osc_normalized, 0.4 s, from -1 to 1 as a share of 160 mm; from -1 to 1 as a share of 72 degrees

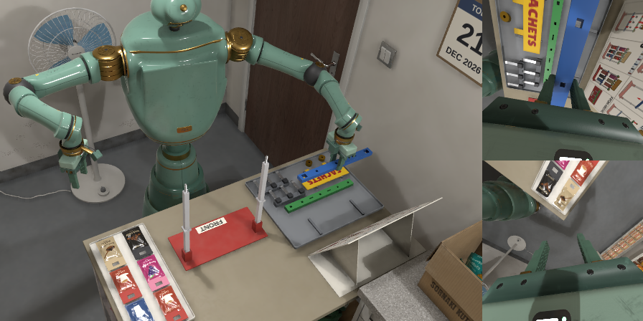R 399 -410 351, 1 0 -100, 87 -49 0, 55. L 489 481 247, 1 -1 -100, 98 17 1, 30. Base. Camera 1577 -382 1543, -65 29 -70, 34 94 7

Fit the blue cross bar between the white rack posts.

[-0.003, -0.002, 0.003, 0.000, 0.000, 0.000, 0.00, 0.213, -0.472, 0.178, 0.000, 0.000, 0.000, 1.00, 0.000, 0.000, 0.000]
